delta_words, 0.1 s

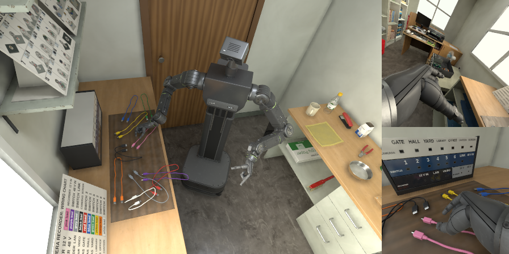R -271 1227 940, -32 72 -62, -89 0 46, 11, tips 12 23 105, 13 56 105, 5 37 63, -9 34 56, -18 33 50. L 342 1081 581, -86 37 -34, -41 -11 91, 61, tips 13 11 103, 13 -88 104, 5 -37 62, -8 -34 56, -18 -32 50. Base. Camera 1282, 6 76 65, 100 -8 0

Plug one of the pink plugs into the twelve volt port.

R left 1 down 1 near 2 tipaway 0 open 1t500499500i499500501m500500499l500500500 L right 0 close 1t500500500i500499500m500500500r500500500l500500500 B500500500
